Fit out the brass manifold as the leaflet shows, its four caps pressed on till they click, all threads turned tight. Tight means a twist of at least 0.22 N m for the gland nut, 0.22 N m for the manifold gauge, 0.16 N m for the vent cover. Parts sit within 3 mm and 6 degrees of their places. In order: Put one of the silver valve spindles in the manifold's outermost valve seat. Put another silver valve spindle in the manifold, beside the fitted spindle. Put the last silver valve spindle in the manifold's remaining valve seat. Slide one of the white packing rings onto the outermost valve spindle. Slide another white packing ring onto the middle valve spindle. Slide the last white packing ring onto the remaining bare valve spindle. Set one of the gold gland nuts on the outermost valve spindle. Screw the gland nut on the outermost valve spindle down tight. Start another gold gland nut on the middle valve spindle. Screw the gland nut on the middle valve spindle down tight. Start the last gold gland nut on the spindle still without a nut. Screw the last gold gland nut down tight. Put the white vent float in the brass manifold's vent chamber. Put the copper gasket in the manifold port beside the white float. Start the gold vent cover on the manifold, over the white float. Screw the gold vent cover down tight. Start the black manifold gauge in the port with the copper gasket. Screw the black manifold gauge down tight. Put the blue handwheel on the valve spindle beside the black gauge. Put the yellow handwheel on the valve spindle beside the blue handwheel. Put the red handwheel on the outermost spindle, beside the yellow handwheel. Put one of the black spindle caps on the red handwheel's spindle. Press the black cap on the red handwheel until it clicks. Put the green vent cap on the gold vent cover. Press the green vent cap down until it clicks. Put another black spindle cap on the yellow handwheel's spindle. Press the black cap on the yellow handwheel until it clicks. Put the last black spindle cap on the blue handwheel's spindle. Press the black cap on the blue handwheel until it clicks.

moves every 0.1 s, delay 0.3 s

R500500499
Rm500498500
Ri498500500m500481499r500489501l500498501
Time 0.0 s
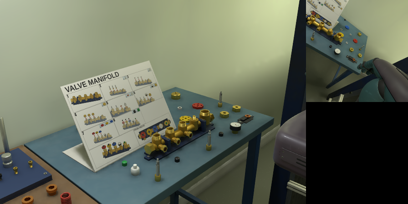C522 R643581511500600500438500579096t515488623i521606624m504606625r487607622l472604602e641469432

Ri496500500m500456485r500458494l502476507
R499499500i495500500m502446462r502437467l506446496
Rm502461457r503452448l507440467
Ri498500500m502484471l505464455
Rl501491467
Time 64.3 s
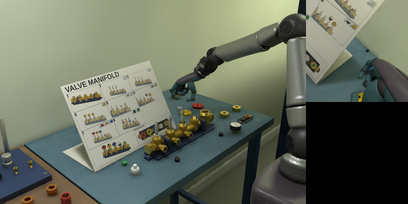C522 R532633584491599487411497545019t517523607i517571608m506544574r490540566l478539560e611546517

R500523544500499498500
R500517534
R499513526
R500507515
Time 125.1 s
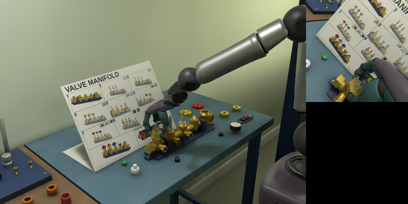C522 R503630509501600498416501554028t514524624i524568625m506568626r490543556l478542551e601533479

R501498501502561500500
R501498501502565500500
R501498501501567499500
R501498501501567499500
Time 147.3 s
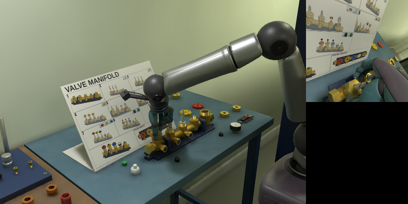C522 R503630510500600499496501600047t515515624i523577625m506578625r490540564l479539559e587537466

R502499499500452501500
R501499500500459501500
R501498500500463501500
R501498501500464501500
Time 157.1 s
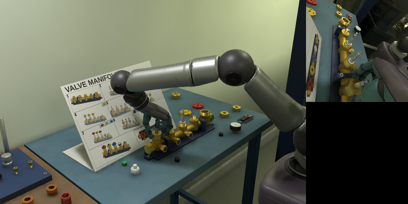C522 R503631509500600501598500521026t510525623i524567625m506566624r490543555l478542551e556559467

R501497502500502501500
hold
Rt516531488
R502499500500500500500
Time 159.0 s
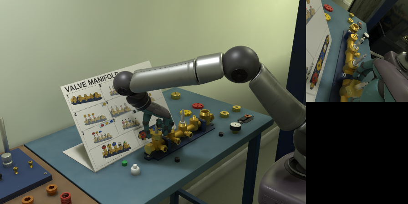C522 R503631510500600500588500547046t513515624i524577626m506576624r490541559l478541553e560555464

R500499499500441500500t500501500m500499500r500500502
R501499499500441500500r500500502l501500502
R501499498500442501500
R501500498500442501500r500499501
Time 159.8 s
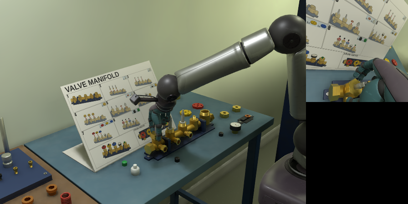C522 R503631510501600500462501593047t515516625i523577626m506578625r490540566l479540559e592535467

hold
hold
hold
Rt500504500i500496500m500496500
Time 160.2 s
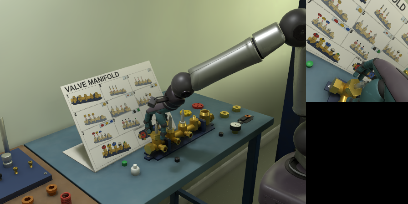C522 R503631510500600501437500577047t515516625i523577626m506578625r490540566l478539560e596534469

Rt500505500i500495500m500495500
Rt500505500i500494500m500495500
Rt499500500i500494500m500495500
Ri500494500m500495500
Ri500494500m500495500
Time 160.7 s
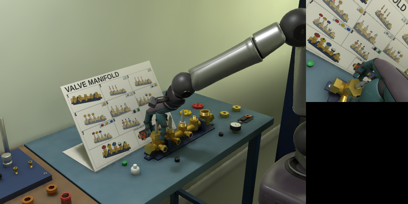C522 R503631510500600501437500577039t516519625i523573626m506574625r490540566l478539560e596534469

Ri500499500m500495500
Rm500495500
R502499500t501511498i499493498m500496498
Rt502522495i499488497m500492496r500500497l501501498
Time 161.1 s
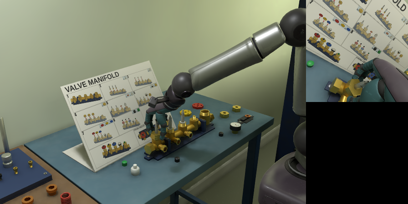C522 R503631510500600501437500577034t515518625i524568626m506567626r490540566l478539560e596534469

Rt502526493i499486496m500490495
R502498500500506500500t502524494r500500497l501501497
R501498500500513500500i498486496m499489496r500500497
R501498500499519500500t502524494r500500497l500500498
R502498500500521500500t503526493r500500497l500500498
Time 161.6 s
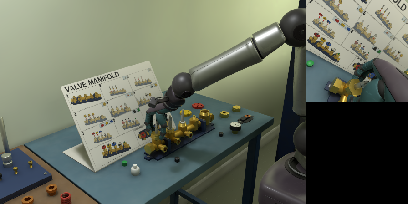C522 R503631510500600501438500578030t515521624i525566625m507566625r490540563l479540557e596534469

R503498500500522500500t503528492i497486496m500487495r500500497l500500498
R504498500500522500500t503530490i497485495m500485494l500501498
R503498501500523500500t503531489i497483494m500484493r500501498l500501498
R504498501500523500500t505530490m499483493r500501498l500501498
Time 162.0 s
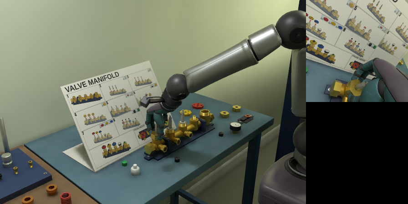C522 R502631509500600500458500591027t515523624i525564625m506567625r490540560l479540554e592535467

R504498501500517499500t507530490i496484494l500501498
hold
Rt511530490r499501499
R505498501499502500500
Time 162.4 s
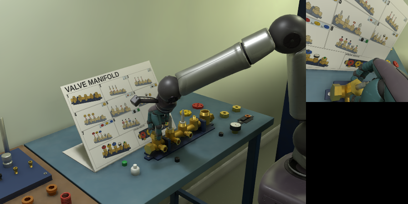C522 R502631509499600501479499598026t510524624i526563625m507568625r490541557l478541552e588537464

Rt512530490r500502499
hold
R505498501500502500500t513530489m499482492
R505498501500507500500
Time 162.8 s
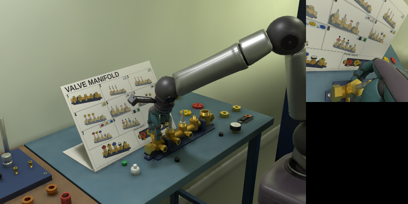C522 R502631509500600500483500599026t510524624i525563625m506568625r490542556l478542551e586537464

R505498501500513500500
R504498501500519499500
R504498501500521499500t513530490i496483494
R505498501500522499500
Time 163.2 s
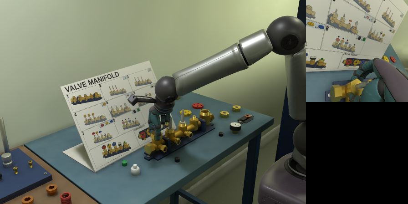C522 R502631509499600500488500599026t512524624i525564625m507567625r490543556l478542551e585538463

R505498500500521500500
R506498500500518500500
R507497500499514500500
R507497500499511499500
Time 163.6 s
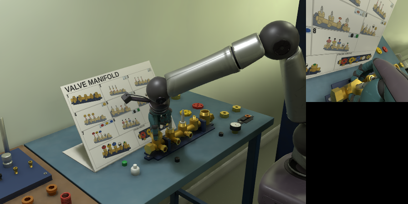C522 R502631510500600500508500600025t516524624i526562625m507568625r490543556l478542551e581540462

R502499500500498500500
hold
hold
hold
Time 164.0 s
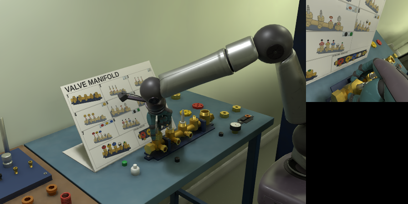C522 R502632510500600501521499598025t516524624i526561625m507568625r490543556l478542551e577542461

hold
R503497499t505521494i497491497m499486495
Rt502506499i499497499m500496499
R503495499t500499500i500501500m500501500
R503493499t501497500i500503500m500503500
R503485500t501495500i500506500m500504500
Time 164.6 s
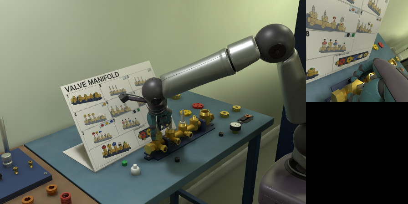C522 R502631510499600501516499599025t517524624i525561625m506568625r490543556l478542551e578542461

R503477501t499488499i500516499m500512499r500499502l500500503
R503468501t498492500i499517499m500512499r500498506l500499503
R502462501t498496500i498511500m500505500r500499504l501498506
R506462501500497500500i498502500m500498500r500497504l500499503
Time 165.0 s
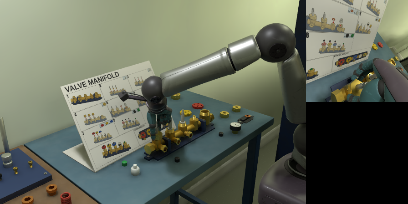C522 R502629509499600501517499599036t517519624i526569625m506573626r490543556l478542551e580541462

R511466503500492500500t500501500i499498500r500498504l500500503
R519475509499486500500t500501500i499497500l500500502
R526482518499481500500
R534490528500476500500r500501502l501499502
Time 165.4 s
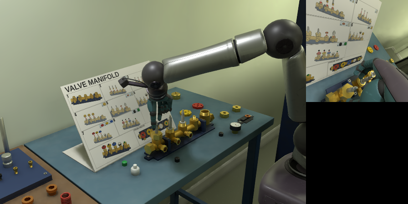C522 R503616510499600501515499599053t515513624i524582625m506580625r490540562l478540557e586538463

R540495536501472500500
R545500542501469500500
R548504545501468500500
R549508546500468501500
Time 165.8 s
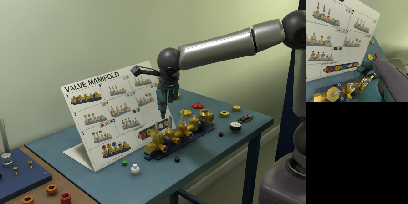C522 R512611517499600500492500600050t515514624i523579625m506580625r490540565l479539559e602532468

R548511545500469501500
R543511541500473501500
R537511537501476501500
R532510533501479501500
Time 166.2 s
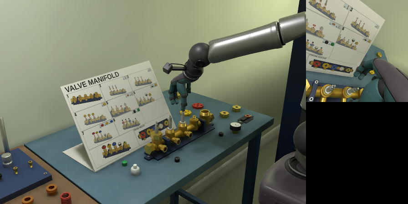C522 R528613532499600499455500589050t515514624i523579625m506580625r490540566l479539560e619530471

R531510532501480500500
R530510531501481500500
R529510531501480500500
R530511533501478501500
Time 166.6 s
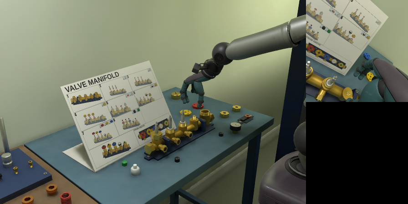C522 R540617545499600499431500573050t515514624i523579625m506580625r490540566l479539560e620530471

R534513537501476501500
R538516541501473501500
R541519543501470501500
R543522543500468501500
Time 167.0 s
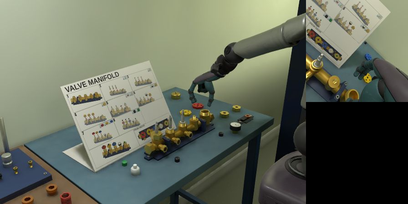C522 R551621556499600499416500554050t515514624i523579625m506580625r490540566l479539560e612531475

R545526542500467501500
R543527538500468500500
R539527532501470500500
R532523525501474500500
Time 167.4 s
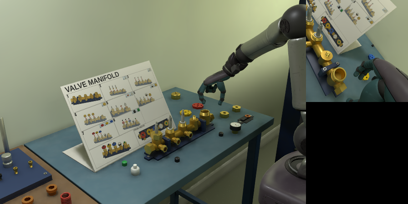C522 R565628571499600499402499521050t515514624i523579625m506580625r490540566l479539560e599536495

R526519518500480499500
R518513512500486499500
R510507506
hold
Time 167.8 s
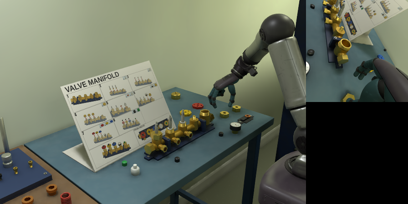C522 R578637582499600499401499486050t515514624i523579625m506580625r490540566l479539560e597545514

hold
hold
hold
hold
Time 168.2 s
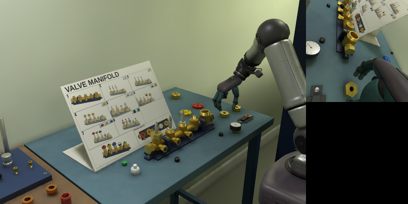C522 R581639584500600499403500477050t515514624i523579625m506580625r490540566l479539560e597547518

R499499499
hold
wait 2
R499505501500499502500
R498510502500499504500
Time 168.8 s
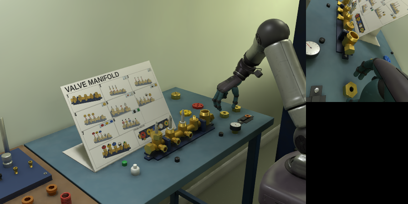C522 R581639584500600499403500477050t515514624i523579625m506580625r490540566l479539560e597547517

R498517503500499504500
R498518502500499503500
R499518501
R500513500
R501508499
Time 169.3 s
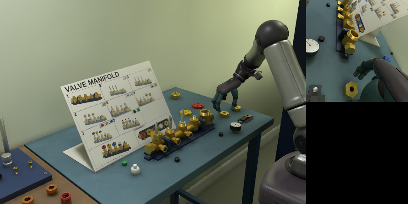C522 R580643585496600499403496476050t515514624i523579625m506580625r490540566l479539560e597550521

R500503499
hold
hold
hold
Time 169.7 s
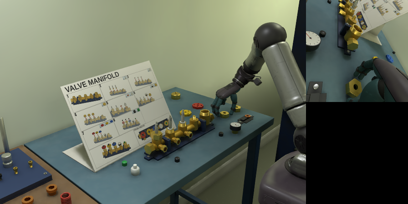C522 R580648586496600499403495476050t515514624i523579625m506580625r490540566l479539560e597551523

Rt500505500i500496500m500495500
hold
Ri500496500m500495500
Rt500504500i500496500m500496500
Ri500496500m500496500
